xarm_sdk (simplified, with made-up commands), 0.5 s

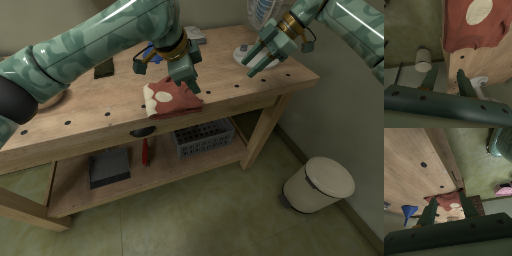R 656 -173 1004, 3 55 -83, -99 -12 -12, 49. L 573 -7 1007, 32 -34 -88, 95 14 29, 42. Base. Head 0 50. Camera 182 0 1279, 64 0 -77, 0 -100 0
right.set_servo_cartesian([655.8, -173.1, 1003.9, -172.0, 32.5, -78.9])
right.set_gripper_position(380)
left.set_servo_cartesian([572.7, -6.5, 1007.4, 161.5, 21.8, 91.3])
left.set_gripper_position(324)
base.move(0.0, 0.0, 0.0)
head.move(0.0, 50.0)

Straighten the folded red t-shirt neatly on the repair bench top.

right.set_servo_cartesian([655.8, -173.2, 1003.8, -172.0, 32.6, -78.9])
left.set_servo_cartesian([583.3, -26.3, 1010.7, 169.3, 26.2, 92.6])
left.set_gripper_position(301)
base.move(-0.1, 0.0, 0.0)
